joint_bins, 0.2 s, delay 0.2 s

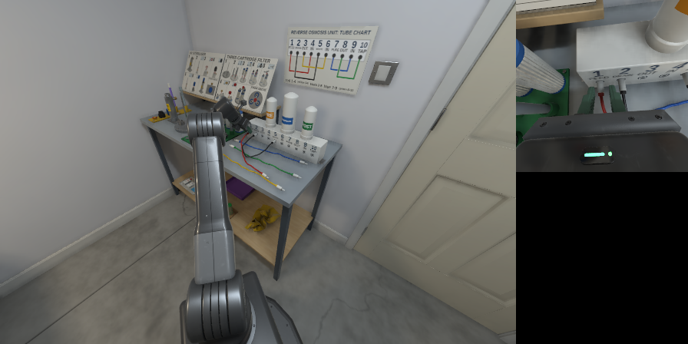R joints 13 61 35 -36 60 62, 808 -343 65, 29 -58 -76, -89 -45 0, 26. Torso joints 279. Camera -87 -34 513, 72 -30 -62, -38 -92 0

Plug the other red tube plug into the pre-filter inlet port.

124 118 143 120 153 168 60 128
